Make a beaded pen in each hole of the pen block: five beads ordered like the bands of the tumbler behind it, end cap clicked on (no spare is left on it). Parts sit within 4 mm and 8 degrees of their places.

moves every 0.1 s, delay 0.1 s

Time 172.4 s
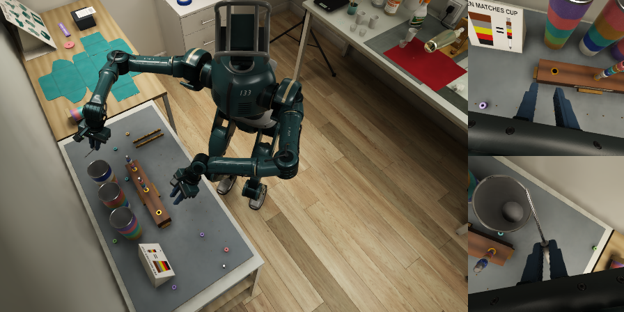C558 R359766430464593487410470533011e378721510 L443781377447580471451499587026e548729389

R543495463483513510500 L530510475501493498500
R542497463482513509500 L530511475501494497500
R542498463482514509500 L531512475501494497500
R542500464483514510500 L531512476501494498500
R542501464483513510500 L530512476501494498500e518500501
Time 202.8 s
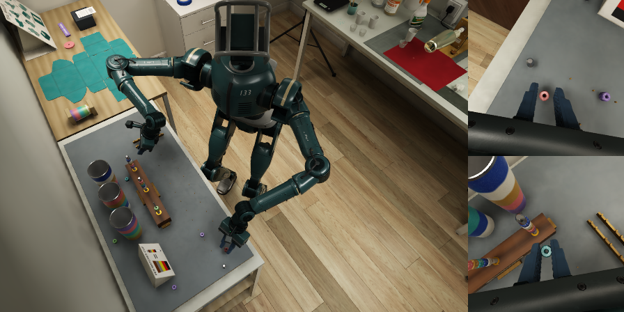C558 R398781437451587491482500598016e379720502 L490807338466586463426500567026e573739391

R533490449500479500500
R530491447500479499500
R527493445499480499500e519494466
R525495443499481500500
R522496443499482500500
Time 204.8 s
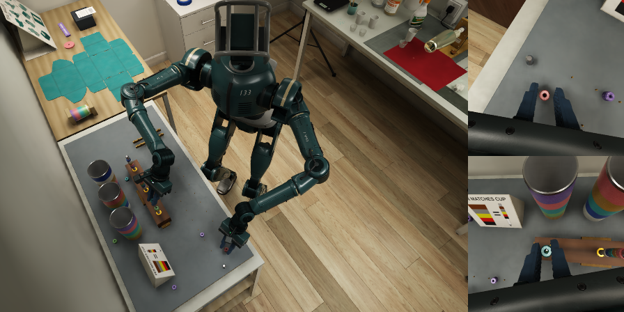C558 R418777377467587463426500567016e401720462 L490810339466586463426500567026e573740391

R500510500 L500506500501500500500
R500513500 L500507501
R500517500 L500506501
R500520499 L501505500
R500519499e502506497 L500504500
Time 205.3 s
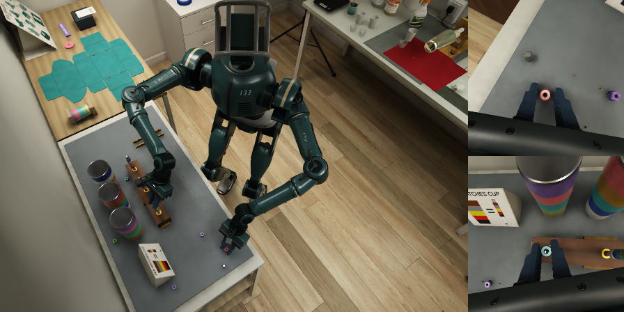C558 R418786376467587463426500567016e401724461 L490814339466587464426500567026e572742391

R501517500 L500502500
R500511500 L500501500
R500505500
hold
hold
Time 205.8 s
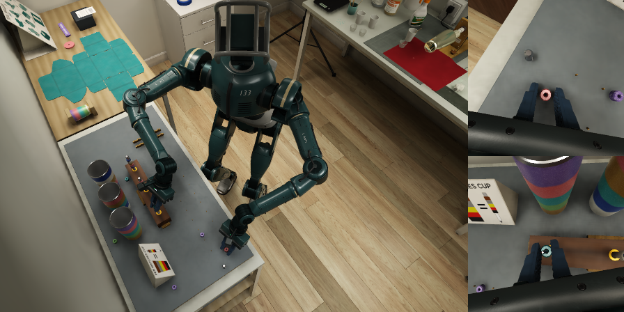C558 R418791376467587463426500567016e402726461 L490814339466587463426500567026e572742391

R500500500500500500510 L500500500500500500474
hold
hold
hold
hold
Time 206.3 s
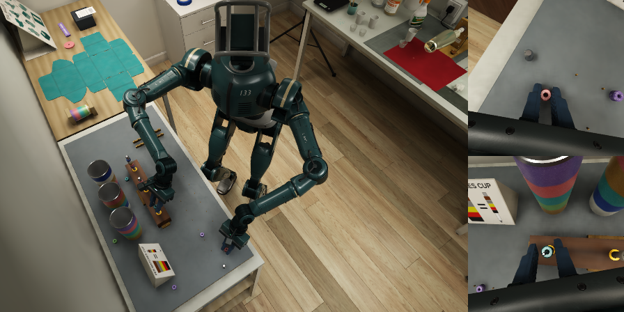C558 R418791376467587463426500567026e402726461 L490814339466587463426500567016e572742391

hold
hold
hold
R502498503 L496494502e497495499
R504495506 L490486506500501500500e495490498
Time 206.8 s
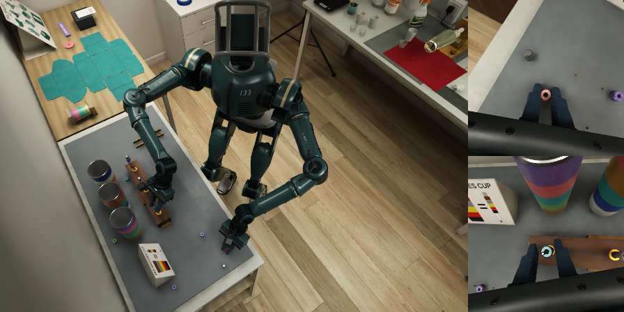C558 R418791377467587463426500567026e402726461 L490814339466587464426500567016e572742391

R506489513500499500500 L479479514500503500500
R506485519500497500500 L469475521500506500500
R502482524500494500500 L463472523500508500500
R497483527500492500500 L461475525500509500500
R492486528501491500500 L460476525500510500500
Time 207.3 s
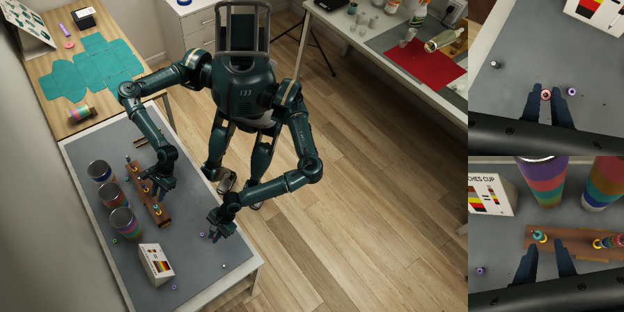C558 R420783388470586460420500561026e394721470 L473800350462587467434500575016e564736389

R489490528501490500500 L460477525500511500500
R487492528500489500500 L460477524500511500500
R486494527500489500500 L460478524500511500500e471488501
R485496527501490500500 L459478525499511500500
R485497528501490500500 L459479524499510500500
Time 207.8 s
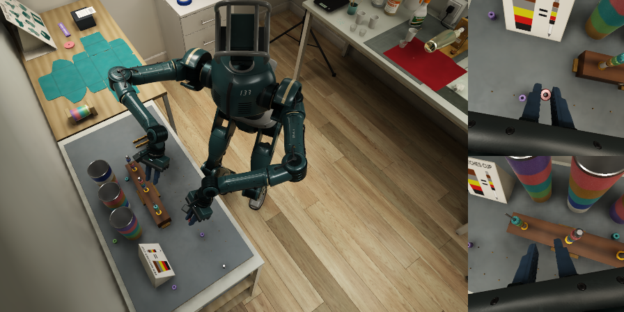C558 R413778403478586455410500543026e383720489 L450787364457587475451500587016e548730389

R485498529500490500500e487501539 L459480524500510500500
R485499528500490500500 L458480524500510501500
R487499525500492500500 L459482522500509501500
R490500521501495500500 L462485518500507500500
R493500514501497500500 L471491512500504500500
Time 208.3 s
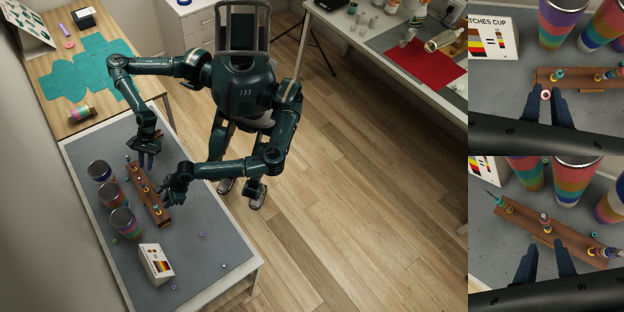C558 R406777418486586452404500528026e378722509 L428777376453587483467500594016e528728394

R495500508500498500500 L481496506500502501500
R498500503 L491499501
hold
hold
hold
L496501499
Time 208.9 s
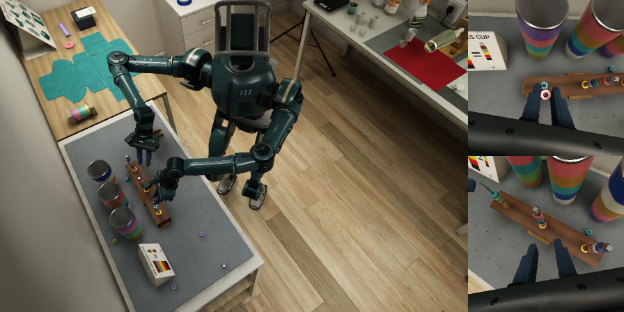C558 R405777420487586452404500527026e377723512 L422776378452586484469500595016e523728396

L491502497
L490502497
L492502498
L496504499
L499507500
